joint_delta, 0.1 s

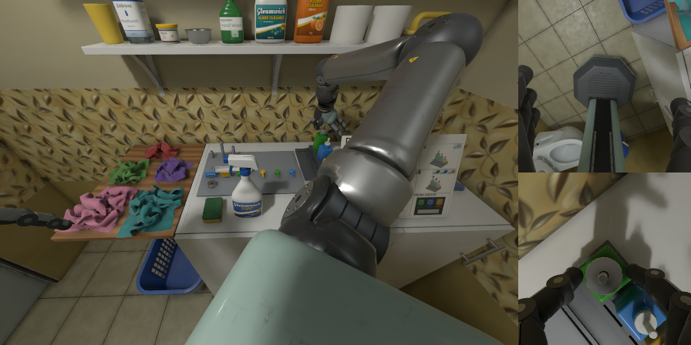R joints 27 126 -59 87 -57 4 -105, 191 -871 1007, -5 -49 -87, -100 7 2, 41, tips 0 -30 145, 23 93 137, 0 28 147, -23 93 136. L joints 143 10 -117 96 -69 49 -98, 485 29 1131, 0 0 -100, 0 -100 0, 126, tips 0 76 145, 23 -74 147, 0 -74 147, -23 -74 147. Torso joints 676. Base. Head -61 42. Camera 95 -76 1409, 36 -64 -68, -87 -49 0

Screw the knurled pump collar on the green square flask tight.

R553542419535616531344501t500500500i500508494m500500500r500508494 L500500500500500500500500 B500500500
